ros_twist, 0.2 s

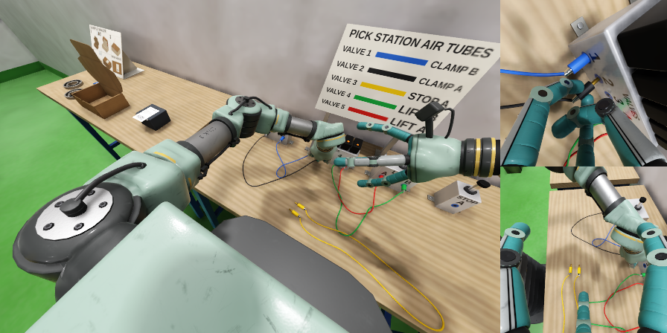R 436 -31 317, 9 81 -58, 83 -38 -40, 142, tips 0 -82 147, 71 41 147, -71 41 147. L 669 44 52, 48 -1 -88, 88 -1 48, 19, tips 0 -28 100, 12 -1 145, -12 0 145. Base. Head 33 52. Camera 91 40 609, 52 33 -79, 54 -84 0

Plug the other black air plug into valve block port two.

right_twist: {linear: {x: 0.000, y: 0.000, z: 0.000}, angular: {x: 0.00, y: 0.00, z: 0.00}}
right_gripper: {position: 0.142}
right_thumb: {thumb_x: 0.000, thumb_y: 0.000, thumb_z: 0.000}
right_index: {index_x: 0.000, index_y: 0.000, index_z: 0.000}
right_middle: {middle_x: 0.000, middle_y: 0.000, middle_z: 0.000}
left_twist: {linear: {x: 0.013, y: 0.004, z: 0.001}, angular: {x: 0.00, y: 0.00, z: 0.00}}
left_gripper: {position: 0.004}
left_thumb: {thumb_x: 0.000, thumb_y: 0.000, thumb_z: 0.000}
left_index: {index_x: 0.000, index_y: 0.000, index_z: 0.000}
left_middle: {middle_x: 0.000, middle_y: 0.000, middle_z: 0.000}
cmd_vel: {linear: {x: 0.000, y: 0.000}, angular: {z: 0.00}}
head: {pan: 0.00, tilt: 0.00}
